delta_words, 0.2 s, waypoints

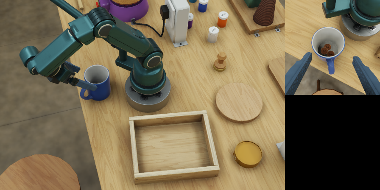R -181 987 756, 45 82 34, 62 -2 -78, 80. Camera 1114, 0 82 57, 100 1 0

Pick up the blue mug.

R left 2 down 6 away 8 tipaway 1 cw 1 tipright 1
